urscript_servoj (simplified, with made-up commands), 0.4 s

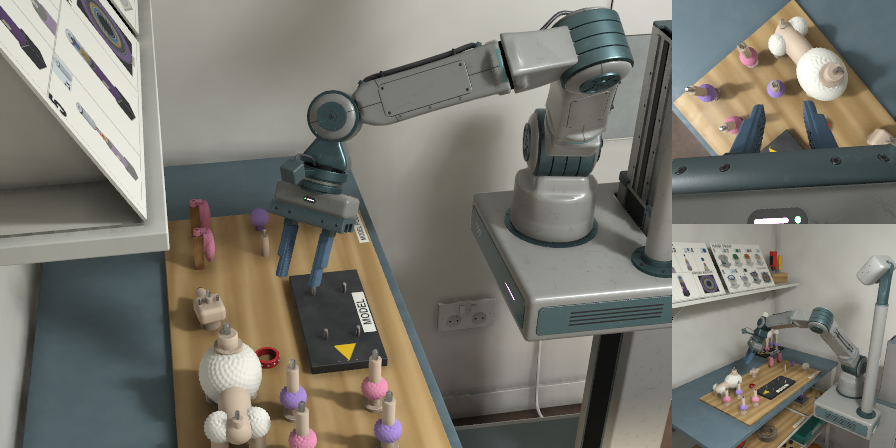R joints 100 -43 104 103 71 60 103, 548 304 229, 29 35 -89, 82 -57 4, 40. Torso joints 531. Camera 680 1471 1037, -13 -84 -53, -99 15 0
servoj([1.7525, -0.7439, 1.8117, 1.7946, 1.2404, 1.0476, 1.8040])
rq_move(163)
set_torso([0.531])

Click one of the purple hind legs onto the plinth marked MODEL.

servoj([1.8478, -0.8425, 1.9387, 1.7144, 1.3099, 1.0699, 1.7664])
